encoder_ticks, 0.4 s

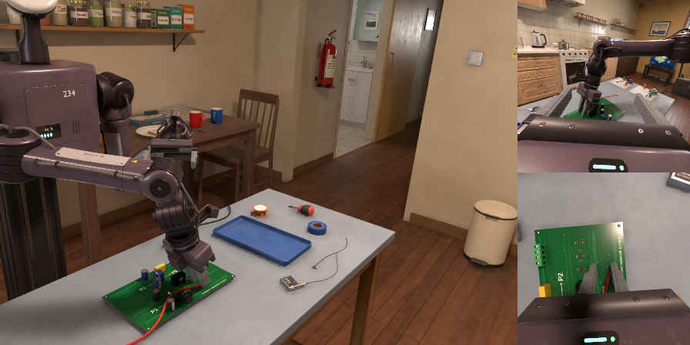R joints 83 6 -91 44 -69 12 -137, 625 10 25, 3 35 -94, 100 -8 0, 24. L joints -9 5 25 141 -75 -9 -135, 433 108 239, 65 -75 -7, -75 -66 1, 110. Torso joints 667. Base. Camera 1176 -612 590, -51 79 -34, 83 56 5
2990,2117,1008,2547,1260,2180,492,24,1944,2105,2336,3647,1193,1951,515,110,667,0,0,2048

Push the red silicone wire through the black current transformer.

2998,2167,1039,2608,1255,2184,502,24,1944,2105,2336,3648,1193,1951,515,110,667,0,0,2048
